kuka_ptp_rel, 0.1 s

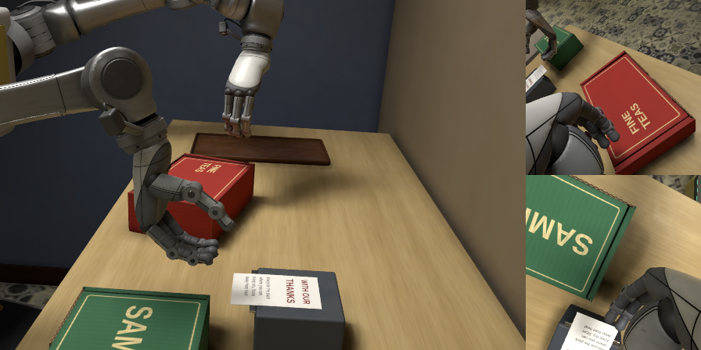R joints 67 62 -52 95 71 -78 -138, 799 -346 139, 89 7 -44, -44 1 -90, 37, tips 14 24 134, 25 77 135, 7 77 135, -11 78 131. L joints 103 53 -88 88 125 -68 -39, 670 135 160, -1 24 -97, -1 97 24, 59, tips 12 -13 134, 24 -88 135, 7 -89 135, -11 -89 131. Torso joints 551. Base. Camera 1029 -963 473, -25 90 -35, 96 29 6

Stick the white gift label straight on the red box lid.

R: PTP_REL {A1 -0.49, A2 0.22, A3 -0.44, A4 0.30, A5 -1.92, A6 1.22, A7 -0.93}
R: GRIP(37.0)
L: GRIP(59.0)
